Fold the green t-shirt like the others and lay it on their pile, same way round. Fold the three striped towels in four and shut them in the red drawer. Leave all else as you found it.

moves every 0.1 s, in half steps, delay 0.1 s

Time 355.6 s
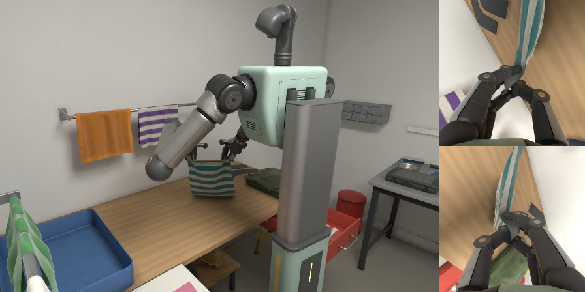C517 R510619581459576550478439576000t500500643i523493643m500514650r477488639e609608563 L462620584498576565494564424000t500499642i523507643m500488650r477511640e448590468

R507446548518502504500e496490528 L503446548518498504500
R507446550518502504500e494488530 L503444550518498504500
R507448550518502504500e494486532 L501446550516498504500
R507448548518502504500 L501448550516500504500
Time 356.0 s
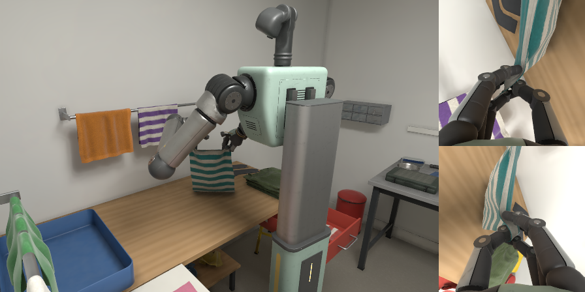C517 R511608592457568560481429568000t500500643i523493643m500514650r477488639e608606569 L462608595496567574493574433000t500499642i523507643m500488650r477511640e449591474

R507450548518502504500 L503450548516500504500
R507450548518502502500 L501450546516498504500
R507454546516502502500 L501452546516498502500
R507456544514502504500 L501454546516500502500
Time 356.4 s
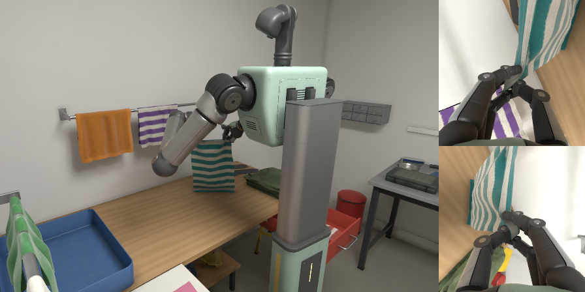C517 R512597603457559569484420558000t500500643i523493643m500514650r477488639e607602576 L463598606495559581492580441000t500499642i523507643m500488650r477511640e451592481

R507460542512500504500 L501458544512500504500
R507462540512500502500 L501462540510498502500
R507464540510502502500 L500466538510498502500
R506468536508502502500 L500468534510500502500
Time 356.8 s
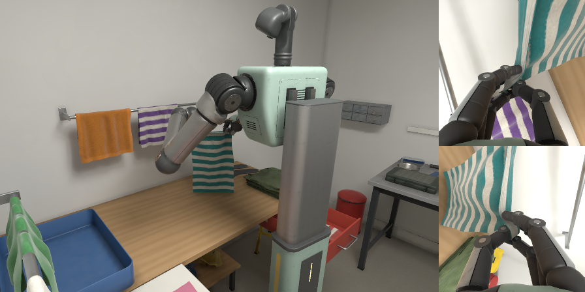C517 R512589613456551574487415551000t500500643i523493643m500514650r477488639e608598583 L463589616494551586492585449000t500499642i523507643m500487650r477511640e452592488

R504472532508500502500 L498470530508500502500
R504476526508500502500 L498476526506500502500
R506484516e498492510 L500486516
Re496502498 L500494504502498500500
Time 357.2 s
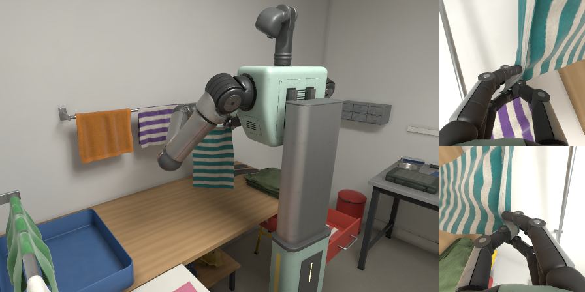C517 R513583620456546577488412546000t500500643i523493643m500514650r477488639e608594589 L464583623494546589491588454000t500499642i523507643m500487650r477511640e453591494

hold
hold
hold
hold
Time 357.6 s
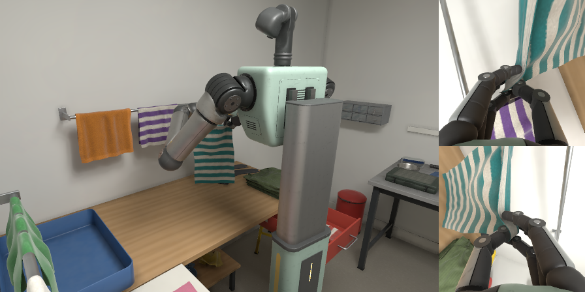C517 R513582621456546577489412545000t500500643i523493643m500514650r477488639e608594588 L464582623494545589491588454000t500499642i523507643m500487650r477511640e453591494

hold
hold
hold
hold
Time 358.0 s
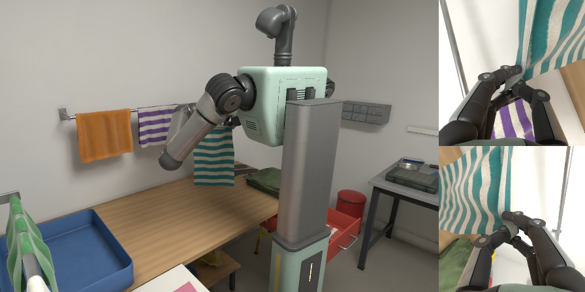C517 R513582621456546577489412545000t500500643i523493643m500514650r477488639e608594588 L464582624494545589491588454000t500499642i523507643m500487650r477511640e453591494

hold
hold
hold
hold
